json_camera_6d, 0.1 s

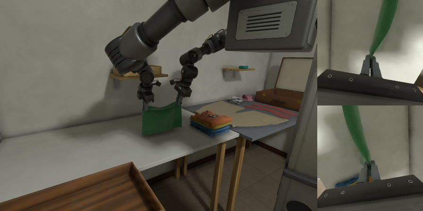R 121 -18 1036, -26 82 50, -46 -56 69, 7. L -75 15 931, -7 80 60, 46 56 -69, 5. Base. Camera 1234, 0 -96 -29
{"right": {"position": [0.121, -0.018, 1.036], "rotation": [-0.850, 0.055, -0.525, -0.460, -0.563, 0.687], "gripper": 0.007}, "left": {"position": [-0.075, 0.015, 0.931], "rotation": [0.886, -0.224, 0.406, 0.457, 0.563, -0.689], "gripper": 0.005}, "base": [0.000, 0.000, 0.000]}

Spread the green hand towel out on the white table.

{"right": {"position": [0.121, -0.018, 1.036], "rotation": [-0.850, 0.055, -0.525, -0.459, -0.565, 0.685], "gripper": 0.006}, "left": {"position": [-0.075, 0.014, 0.931], "rotation": [0.887, -0.223, 0.405, 0.456, 0.566, -0.687], "gripper": 0.002}, "base": [0.000, 0.000, 0.000]}
